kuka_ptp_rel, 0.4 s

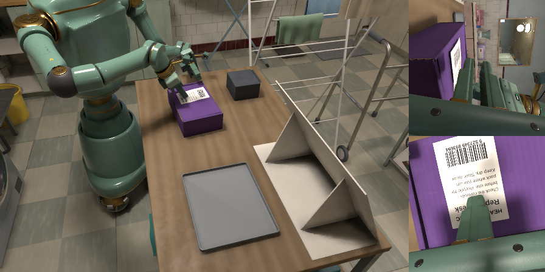R joints 91 28 -84 98 94 -79 43, 560 -27 88, 30 36 -89, 77 -63 1, 0. L joints 19 19 -20 118 51 -36 68, 555 80 116, 78 -63 -4, -13 -23 97, 10. Torso joints 269. Base. Camera 1109 -779 726, -38 63 -68, 86 52 0

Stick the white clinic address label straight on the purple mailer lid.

R: PTP_REL {A1 7.62, A2 -13.81, A3 -5.55, A4 -22.30, A5 21.86, A6 -18.64, A7 -1.99}
L: PTP_REL {A1 -4.18, A2 4.73, A3 5.34, A4 10.86, A5 2.34, A6 -6.07, A7 6.85}
